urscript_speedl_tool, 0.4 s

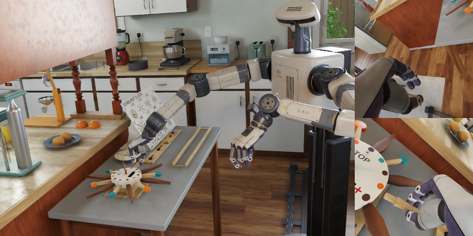R -235 725 1656, 1 100 0, -95 1 31, 6, tips 16 36 124, 24 56 126, 6 57 125, -10 43 56, -22 42 51. L 184 576 1243, 0 100 0, 93 0 36, 17, tips 15 -31 125, 23 -63 126, 7 -63 125, -10 -41 66, -22 -39 59. Base. Camera 1593, -2 30 95, 100 8 0

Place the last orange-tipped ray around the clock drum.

speedl(in_tool([0.000, 0.000, 0.014, 0.00, 0.00, 0.00]), a=5) # right
rq_move(255) # right
set_thumb([0.000, 0.004, -0.003]) # right
set_index([0.000, 0.000, 0.000]) # right
set_middle([0.000, 0.000, 0.000]) # right
set_ring([0.000, 0.000, 0.000]) # right
set_little([0.000, 0.000, 0.000]) # right
speedl(in_tool([0.000, 0.000, 0.000, 0.00, 0.00, 0.00]), a=5) # left
rq_move(209) # left
set_thumb([0.000, 0.000, 0.000]) # left
set_index([0.000, 0.000, 0.000]) # left
set_middle([0.000, 0.000, 0.000]) # left
set_ring([0.000, 0.000, 0.000]) # left
set_little([0.000, 0.000, 0.000]) # left
set_base([0.000, 0.000, 0.000])
